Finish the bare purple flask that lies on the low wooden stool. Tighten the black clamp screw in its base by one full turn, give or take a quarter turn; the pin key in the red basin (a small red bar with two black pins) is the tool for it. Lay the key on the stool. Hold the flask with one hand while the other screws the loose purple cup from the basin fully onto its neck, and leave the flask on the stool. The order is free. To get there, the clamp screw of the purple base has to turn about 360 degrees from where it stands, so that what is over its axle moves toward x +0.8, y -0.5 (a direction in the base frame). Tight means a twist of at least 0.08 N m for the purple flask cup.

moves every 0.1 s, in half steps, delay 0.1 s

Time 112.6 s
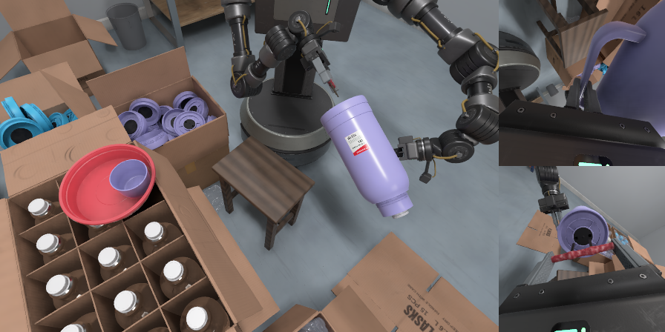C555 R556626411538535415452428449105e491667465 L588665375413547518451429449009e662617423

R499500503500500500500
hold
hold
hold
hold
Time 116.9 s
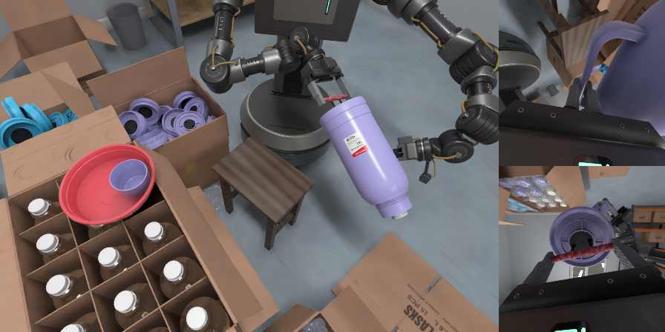C555 R559631399539534414587517546105e468636439 L587665374414547518451430449009e662617423

R498502501543536410500
R500498500541536411500
R501502502544536412500
R500500500542538413500
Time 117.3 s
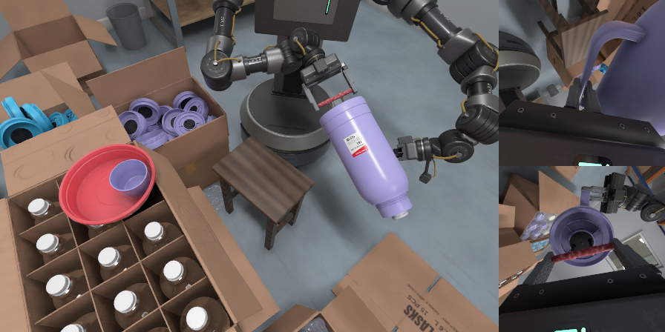C555 R559631399539535414586453520105e469632437 L587665374414547518450430449009e662617423

R500502500541538411500
R500500500541538411500
R501500502543536410500
R501500502540534416500e508508502
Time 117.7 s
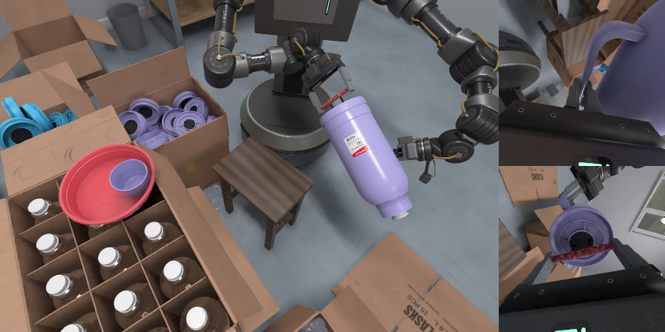C555 R559631399538535414545412484105e471626434 L588665374414547518451430449009e661617422

R501502502523520453500 L498496501498500504500
R500500500504504491500
R501500502495496508500
hold
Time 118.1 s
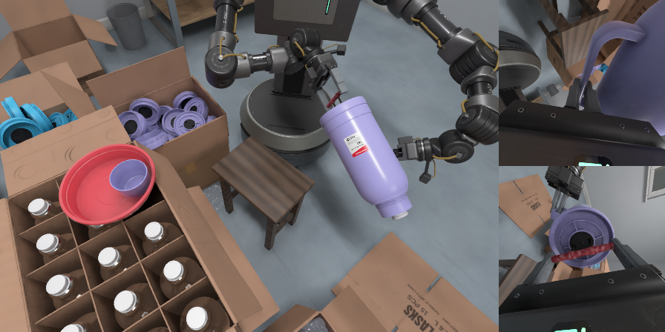C555 R559631399538536415509407465105e472627434 L587665374414547518451430449009e661617422

R501498502498498504500
hold
hold
hold
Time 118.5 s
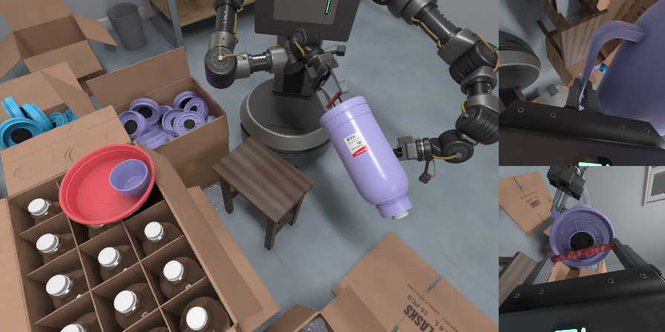C555 R559631399538535415512407467105e472627435 L587665374414547518451430449009e662617423

R497498507
R496496512
R493492519500500500500
R490490525
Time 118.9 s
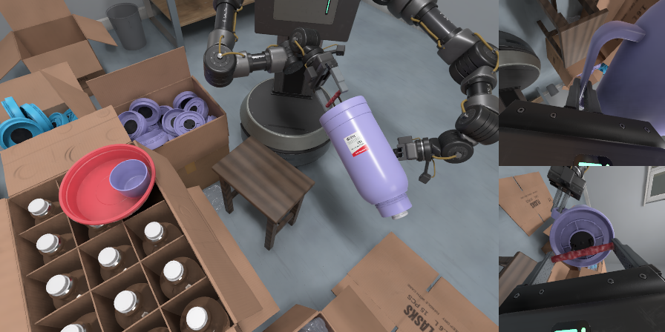C555 R559631399538535415512406467105e471624433 L587665375414547518451429449009e661617423

R484486536
R480484540e495386480
R486486530e500422488
R493494516e502468496
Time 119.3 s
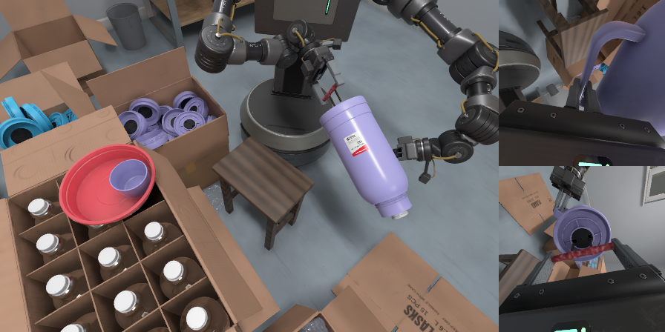C555 R556629405538535414512406467105e469605429 L587665375414547518451430449009e661617423

hold
hold
hold
R486502511493496516500 L504496502
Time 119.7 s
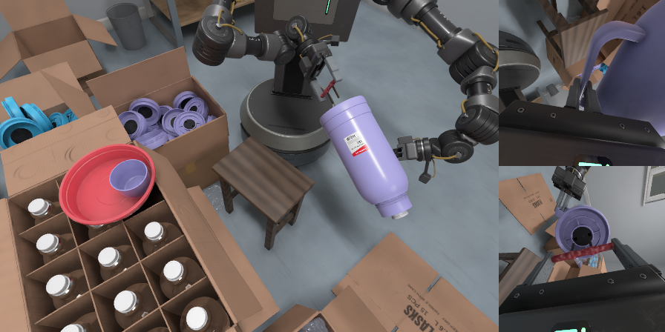C555 R555628407538536415512407467105e469601429 L587665375414547518451429449009e661617423

R473508517484488536500 L509496504
R466522502472478562500 L516496507
R467540481468472581500 L520496509
R468552463465468592500e466558509 L521498511
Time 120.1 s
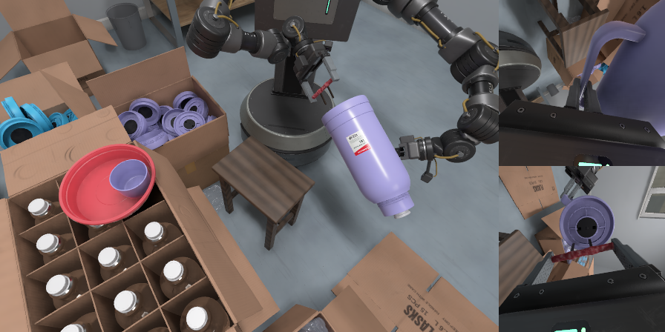C555 R551631408536536414541411480105e467595429 L589665375414547518451429449009e662617423

R469554461465466595500e464572513 L521498511
R470552462463466596500e455580523 L522496512
R470552462465466595500e453604534 L524496511
R467554462466464597500 L521496511
